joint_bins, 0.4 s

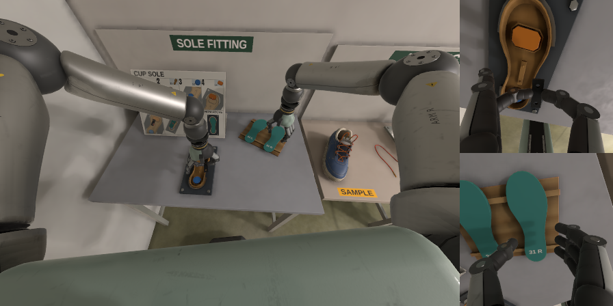R joints 100 31 -125 71 -64 18 -98, 630 -296 69, -1 0 -100, -65 -76 0, 63, tips 0 -41 145, 23 39 147, 0 39 147, -23 39 147. L joints 108 13 -129 105 -52 9 -89, 481 70 65, -1 0 -100, 5 -100 0, 12, tips 0 17 129, 23 -80 145, 0 -13 131, -23 -78 145. Torso joints 778. Base. Camera 128 -8 653, 57 -5 -82, -9 -100 0

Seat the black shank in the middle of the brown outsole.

128 128 128 128 128 128 128 126 128 128 128 128 128 128 128 128 128 128 128 128 122 144 129 130 122 121 83 0 128 128 128 128 128 128 128 128 128 128 128 128 128 128 128 128
